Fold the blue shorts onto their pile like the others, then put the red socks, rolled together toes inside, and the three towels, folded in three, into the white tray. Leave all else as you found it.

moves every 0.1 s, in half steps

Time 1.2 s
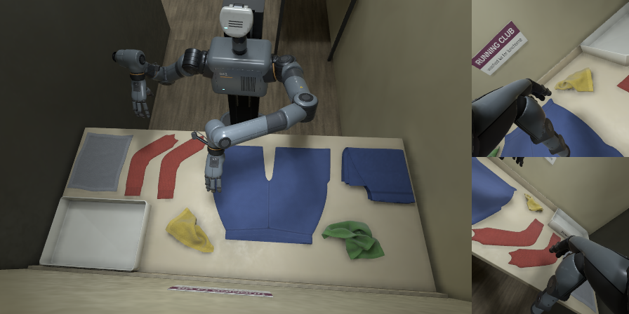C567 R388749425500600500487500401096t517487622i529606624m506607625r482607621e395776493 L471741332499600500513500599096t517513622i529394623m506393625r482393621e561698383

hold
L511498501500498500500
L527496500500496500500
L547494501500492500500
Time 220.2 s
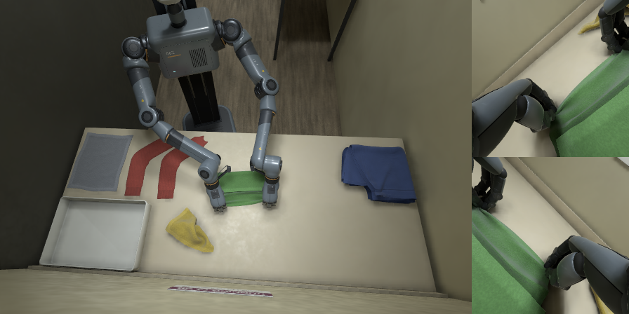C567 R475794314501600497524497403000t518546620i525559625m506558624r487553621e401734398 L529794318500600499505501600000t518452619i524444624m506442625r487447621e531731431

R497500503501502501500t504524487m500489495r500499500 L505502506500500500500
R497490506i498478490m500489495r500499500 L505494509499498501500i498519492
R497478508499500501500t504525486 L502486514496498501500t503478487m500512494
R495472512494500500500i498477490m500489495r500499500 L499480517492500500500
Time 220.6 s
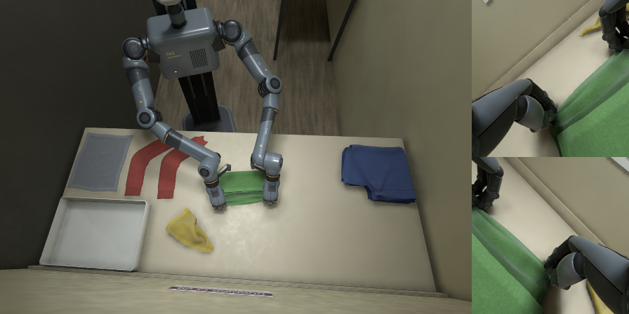C567 R475791315500600496523496403000t518546620i525559625m506557624r487552621e399734397 L529791320500600497504503600000t517451619i524445624m506443625r487448621e535732434

R495474518490502498500 L496476517490500501500t504477487r500501500
R495478521490500498500 L496476520490500501500m500512495
R495480521492500497500m500489495r500499500 L497480524490500501500
R496482522489500497500t504526486 L499484525489500499500i498519491
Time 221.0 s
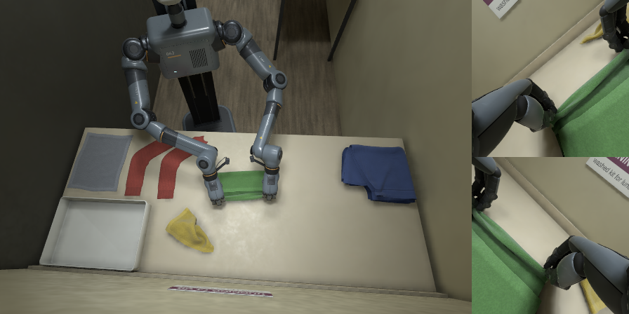C567 R474786319503599488522488403000t518546620i524558625m506557625r487551621e391736398 L529786324499599489504511599000t517451619i524445624m506444625r487449621e541734442

R497488527489500497500 L497488527489500499500m500512494r500501500
R497494530489500497500 L496494528487502501500
R496498531487500498500i498476489m500488494r500499500 L497498530487500501500
R497502532487500498500e473512508 L497500532487500501500
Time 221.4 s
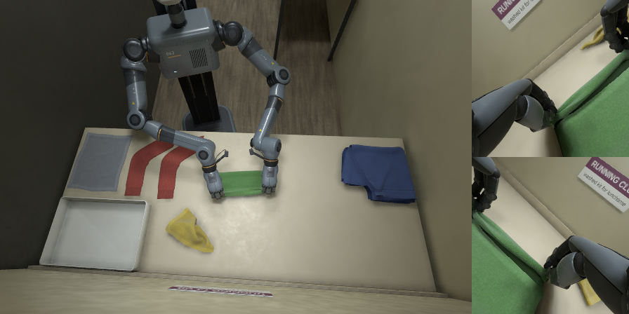C567 R474785325504598479522478405000t518547620i524558625m506557625r487550621e385740400 L528785330499598479504521598000t517451619i524445624m506444625r487450621e546738451

R496502531489500497500 L497502532487500501500
R496502531489500497500t504526485 L497500530487500501500
R498502531487500498500 L497502530487500501500
R497506530487500498500 L498506531487500501500
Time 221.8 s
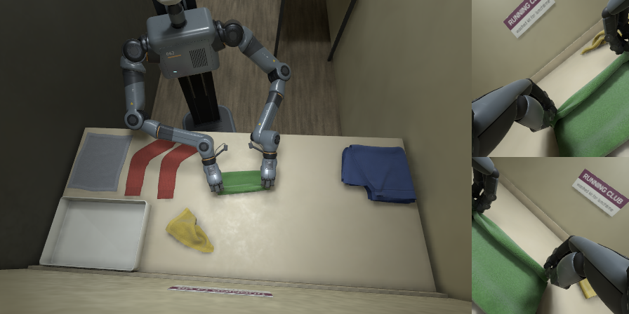C567 R473785332506595470522469407000t518547620i524558625m506557625r487550621e380743402 L528785337499595469504531595000t517451619i524445624m506444625r487450621e549742461

R496508528488500495500 L497510530487500501500
R496514528489500497500 L496514528487500501500
R496518525490500498500 L496516525489500502500
R498514518490500498500 L498516518491500502500
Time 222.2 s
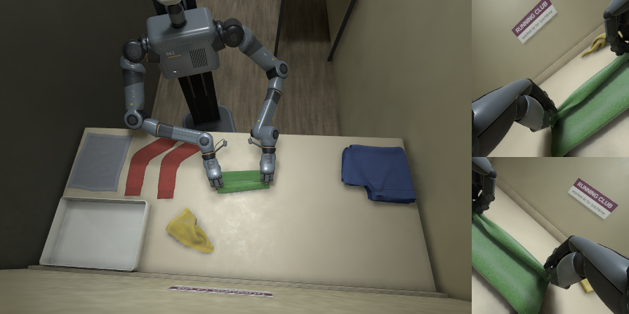C567 R473788337509592462521461410000t518547620i524558625m506557625r487550621e377747405 L527788342498592461504539592000t517451619i524445624m506444625r487450621e548748470

R498512513493500498500 L498512513494500500500
R500506506
L500502503
R500500500
hold
Rt504525486 Lt504478488
Rt502516492i499484493m500494496r500504501 Lt503488494i499512495m500507496r500495501
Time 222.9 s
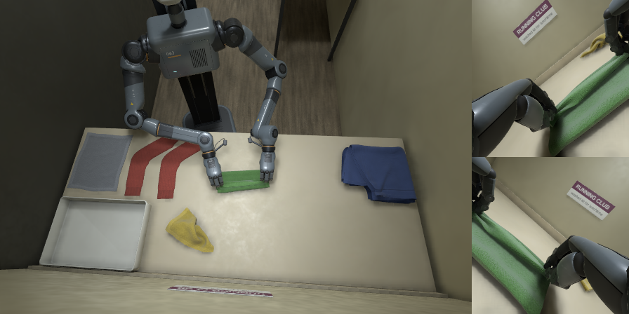C567 R473789338509591460521459411000t518547620i524558625m506557625r487550621e377748407 L527789344498591459504541591000t517451619i524445624m506443625r487450621e546750473

R500498500t500495500i500499498m500504499r499511500 L500498500t501508502i500498499m500496498r499492500
R500496500t499481503i501509499m500510500r499514500 L500496500t500522504i501488500m500489499r498483500
R500496500t499477503i501510499m500511500 Lt500524504i501487500m500488500
Rt500481502r499509500 Lt500517503i501490501
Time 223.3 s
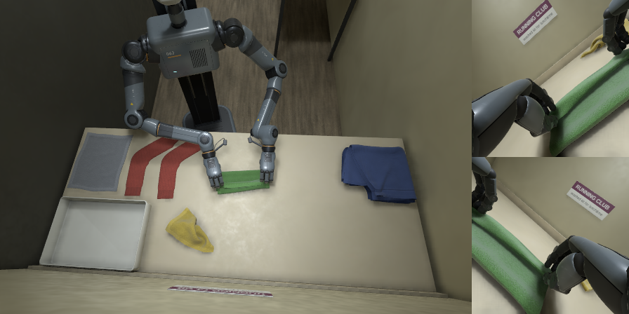C567 R473788338509591460521459411017t517532623i525565624m506565624r486563621e377748406 L527789344498591460504541591017t517468623i525435624m506435624r486435621e547750473

Rt500493501m500503500 Lt500507501
Lt500501500
hold
R497500500t500501500i500499500 L499498499m500501500
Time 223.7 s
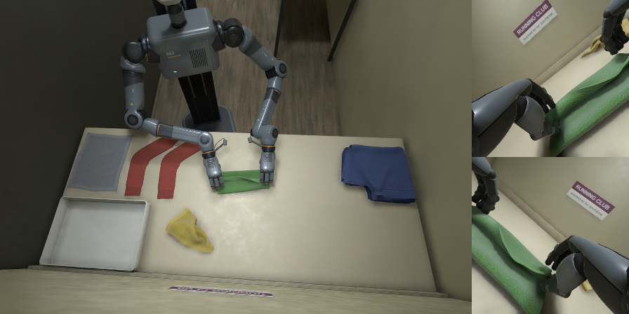C567 R473788338509591460521459411028t517525624i526569624m506568624r486568621e377748406 L527789343498591460504541591027t517474624i525432625m506431624r486432621e547750473

hold
hold
hold
hold
R500498503506500500500 L500500503506502500500
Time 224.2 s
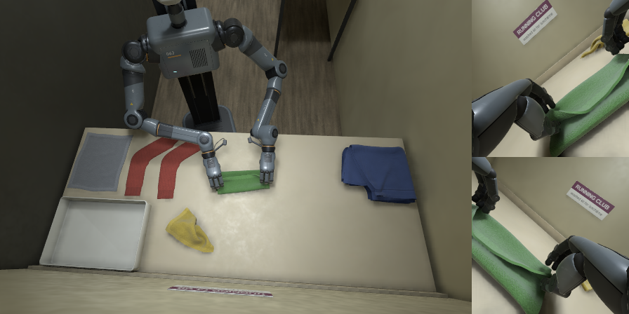C567 R473788338509591460521459411027t517525624i525568624m506568624r486568621e376748407 L527788343498591460504541591026t517474624i525432625m506432624r486432621e547750473

R501498507513500502500 L501498507513502499500
R502496511521500505500e503486489 L499496511520500498500
R501494516525498507500 L498496515526500499500
R499492520526498508500 L497494521527500500500
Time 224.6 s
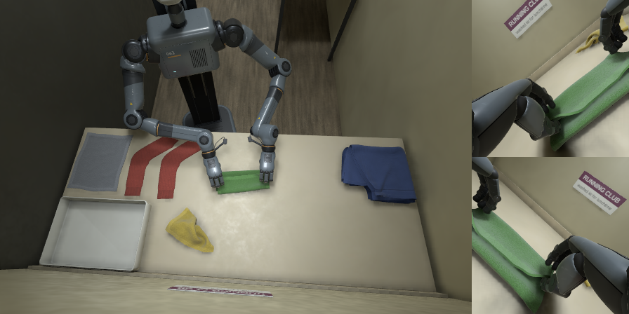C567 R473788341507596473522472407027t517525624i525568624m506568624r486568621e377746405 L527788346499596472505528596026t517474624i525432625m506432624r486432621e551743470

R497494527525500507500 L497496527526500499500e523458487
R498494531521500505500 L496496531521500500500
R498496534517500504500i500501500 L497494535517500501500m500499500
R494496535514500504500 L497494535516500499500
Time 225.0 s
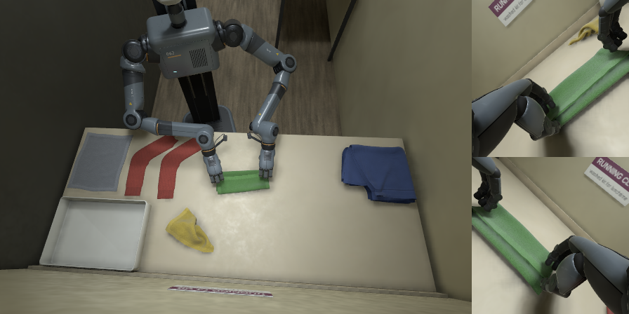C567 R472787348503599489523489403027t517525624i525568624m506568624r486568621e377745404 L526787353499599488505512599026t517474624i525432625m506432624r486432621e555736469

R490492533512500505500t500499500i500502500m500501500r500501500 L494492532514500498500t500502500i500499500m500498500r500498500
R484486528508500503500 L492486526510500499500
R480480523506500500500t500498500m500502500r500502500 L492480521506500500500i500498500m500498500r500498500
R479476519504500502500 L492474515
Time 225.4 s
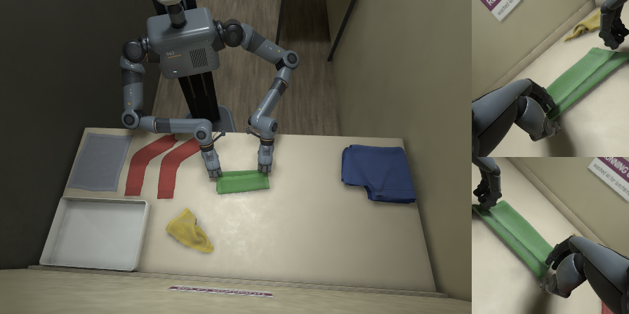C567 R469784354501600496523496403029t517524624i526570624m506569624r485569621e375746405 L525785359500600496505504600029t517476624i526430625m506430624r485430621e558732471

R478472514t500498500i500501500m500502500r500502500 L494472514503500500500t500501500r500499500
R478470512503500500500t500499500e479488495 L495472510i500499500r500499500
R480470510t500499500i500502500 L495470507503500500500t500502500i500499500m500499500r500499500
R480468507501500501500r500501500 L495470507r500499500
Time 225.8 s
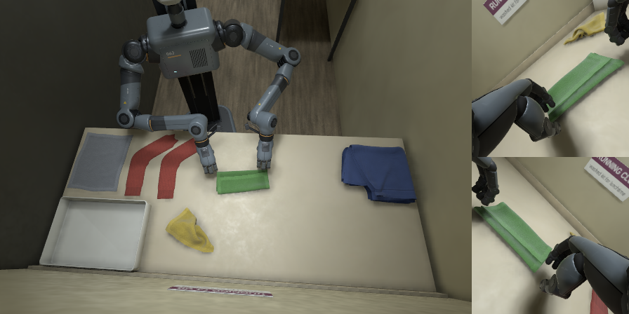C567 R465778357501600497523497403032t517523624i526571624m506571624r485571621e370744404 L524778362500600497505503600032t517477624i526429625m506429624r485429621e559729472

R480470507t500499500m500501500r500501500 L497470506i500499500m500499500r500499500
R478470506501500501500t500499500 L498470504503500500500r500499500
R478470506503500500500t500498500i500501500m500501500r500501500 L498468504t500501500i500499500m500499500r500499500
R480470505t500499500m500501500 L497468503
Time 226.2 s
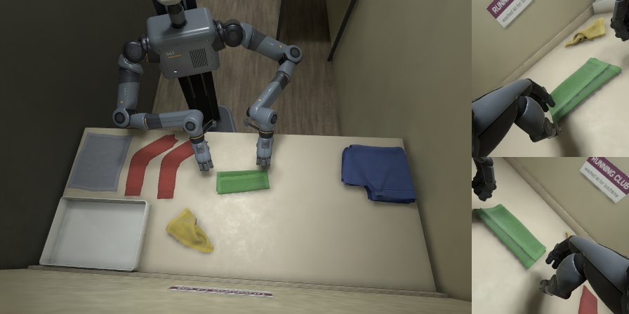C567 R460771359500600499523499403034t517522624i526572624m506572625r485572621e366742404 L523772363500600499505501600034t517478624i526428625m506428624r485428621e560726472

R480470505 L499470501
R483476502501500501500 L499474501
R489482502 L499482501
R494490503 L500492500503500500500
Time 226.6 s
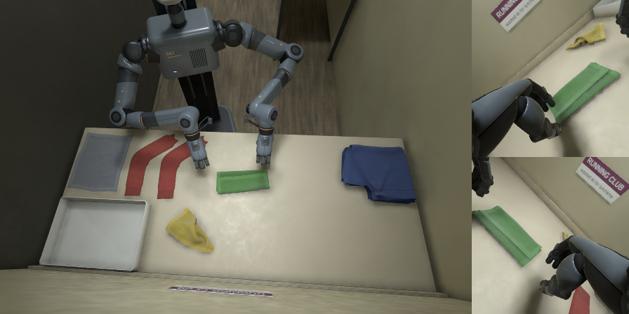C567 R456766360500600499523499403035t517521624i526573624m506573625r485573621e364741404 L523766363500600499505501600035t517479624i526428625m506428624r485427621e561724471

hold
L499500499
hold
R499500499t500499500r500501500 L499500501t500501500i500499500m500499500r500499500
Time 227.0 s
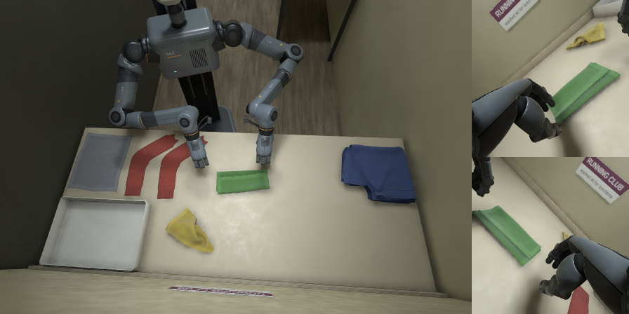C567 R456766360500600500523500403035t517521624i526573624m506573625r485573621e364741404 L523766363500600500505500600035t517479624i526428625m506428624r485427621e561724471

R488500495 L487500504500504500500
R471500491i500501500m500501500 L474500507500506500500
R451500485500504500500e458490511 L456498510500510500500t500501500
R439500483t500499500 L441498513499512499500r500499500
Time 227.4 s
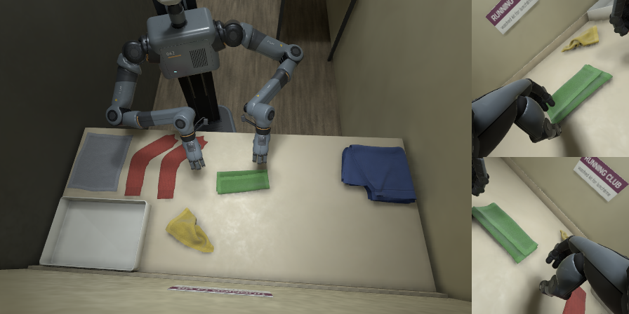C567 R452766358500600500523500403036t517520623i526573624m506573625r485574621e358740406 L519766364500600500508500600036t517479623i526427625m506427624r485427621e561725470

R434500481500504500500 L435500515499514499500
R434500481500504500500r500501500 L435500518500514500500t500501500i500499500m500499500
R436500480500506500500 L437500517501514501500
R440500481t500499500i500501500m500501500 L437500517501514501500t500501500e494506484
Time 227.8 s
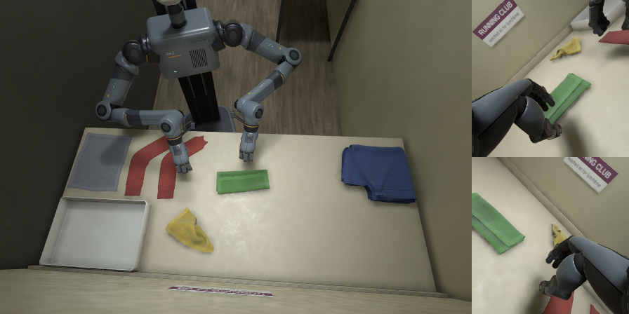C567 R437766354500600500519500402038t517520623i526574624m506574625r485574621e347738411 L505766368500600499518501598038t517480623i526426625m506426624r485426621e559727468

R440500481501504501500 L435500518500516500500
R437502481501506501500r500501500 L434500516500516500500t500501500i500499500m500499500r500499500
R439502483500506500500 L434502516500514500500
R441500483500504500500t500499500i500501500m500501500e460478525 L434502516500514500500t500501500
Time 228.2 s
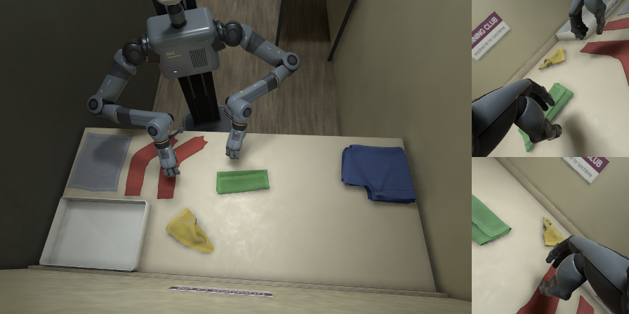C567 R422766350500600500515500401039t516519623i526574624m506575625r485575621e339735417 L489766372500600500531500595040t517481623i526425625m506425624r485425621e557730463

R444500483500504500500e463476522 L434500519500516500500
R444502483500506500500r500501500e469480522 L434500519499516501500t500501500m500499500r500499500
R447504486e472482523 L435500518500514500500
R450500486500504500500t500499500 L435502518501514501500i500499500
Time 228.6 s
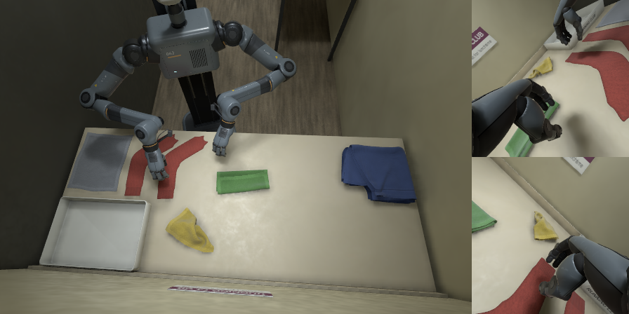C567 R410766347500600500512500401041t516518623i526575624m506576625r485576621e331730422 L475766376501600499541500591041t517482623i526425625m506424624r485424621e553733458

R451500485500506500500 L434502516501516501500
R454502485499506501500 L435502518500516500500
R457504488499504501500 L435502518500516500500
R461504489500504500500 L435504518499518501500
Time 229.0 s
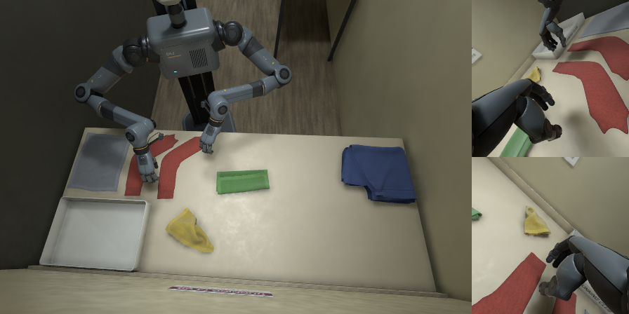C567 R400767344500600500508500400041t516518623i526575624m506576625r485576621e327727426 L460767380500600500552500586042t517482623i526424625m506424624r485424621e547737451

R461508489500504500500 L437506519499518501500
R464510490497504500500 L437508519500518500500
R465512491499506501500 L437510519500518500500
R465512491500506500500 L435512518501518501500
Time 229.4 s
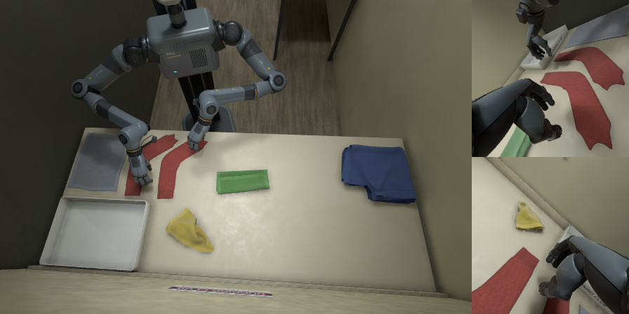C567 R391769342500600499504499400041t516518623i526575624m506576625r485576621e324725430 L446769385500600499563501578042t517482623i526424625m506424624r485424621e541740445

R468512491499504499500 L437514519500516503500
R466516493499504501500 L437516519499516501500
R468516491499504501500 L440516520499518501500e467506476
R469518490499504499500 L440518520500518500500e467504476
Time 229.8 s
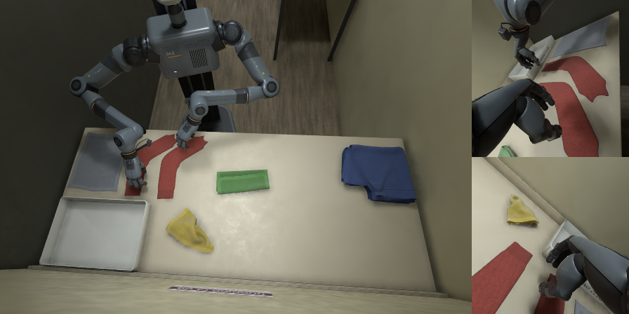C567 R385772340500600499502499400041t516518623i526575624m506576625r485576621e322724433 L434772389499600499571501570042t517482623i526424625m506424624r485424621e533742440

R469520490499504499500 L440520520500516500500
R468520491499504501500 L438520518499516501500
R465520491499504501500 L440520517499518501500
R462524491500504500500e492492510 L441522518501518501500
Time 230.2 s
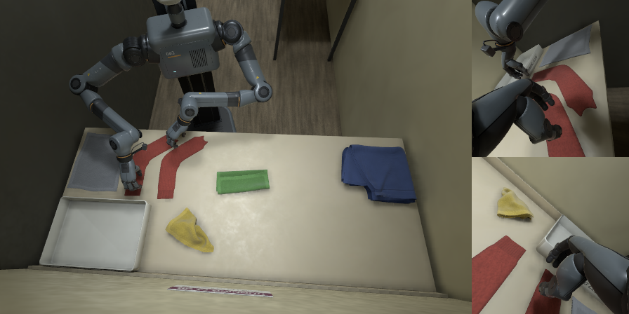C567 R377777338500600498498498400041t516518623i526575624m506576625r485576621e321724436 L419777393499600499581501558042t517482623i526424625m506424624r485424621e524744436

R458526489500504500500 L441526518501510501500
R460530488 L441530515
R460536488 L442536517
R462536488 L448536514
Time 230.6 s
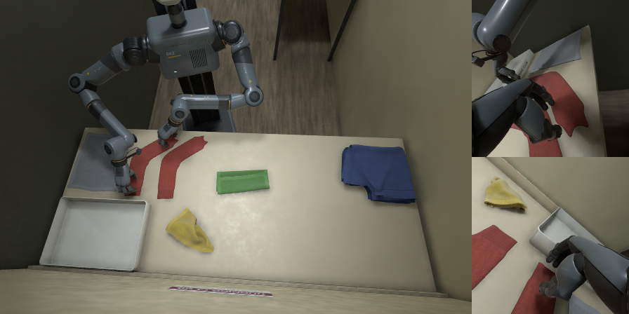C567 R368783335500600498497498400041t516518623i526575624m506576625r485576621e320723437 L406783397499600499584501555042t517482623i526424625m506424624r485424621e514748433

R468530491 L460530512
R478522493 L473522508
R489512497 L486512505
hold
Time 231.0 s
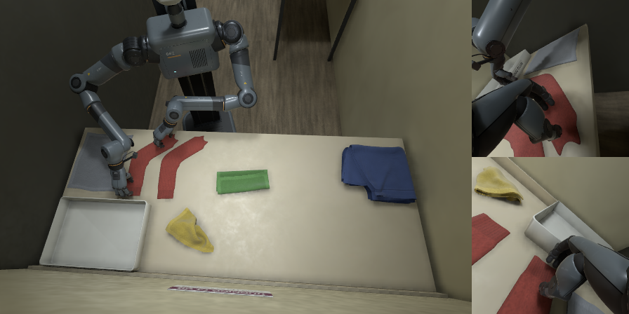C567 R362789334500600498497498400041t516518623i526575624m506576625r485576621e320725438 L399788399499600499584501555042t517482623i526424625m506424624r485424621e508750434

hold
hold
hold
hold
L503498500
